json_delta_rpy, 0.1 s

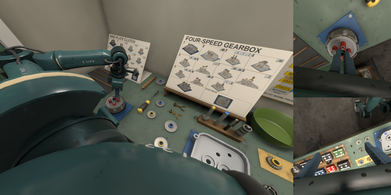R 190 -453 352, 0 0 -100, 0 100 0, 110. L 250 435 118, -19 15 -97, -61 -79 0, 9. Base. Head 44 46. Camera 87 56 486, 50 48 -72, 69 -72 0

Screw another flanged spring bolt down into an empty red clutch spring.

{"left": {"rotation": {"roll": 0.0, "pitch": -0.1, "yaw": 0.0}, "grip": 0.00}}
